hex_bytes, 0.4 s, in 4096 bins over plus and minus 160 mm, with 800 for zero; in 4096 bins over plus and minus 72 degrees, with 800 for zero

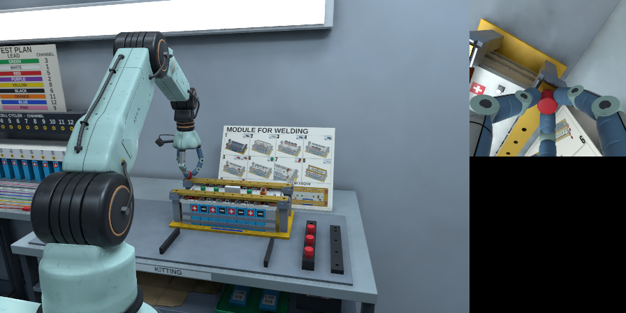R -170 379 1109, -1 100 -1, 25 1 97, 18, tips 0 -17 146, 14 8 146, -15 9 146. Base. Camera 526, -1 28 96, 100 3 0

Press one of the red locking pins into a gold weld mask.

7FD7FB7E5800800800D0D8007CA80A83C81E8077D381C806800800800
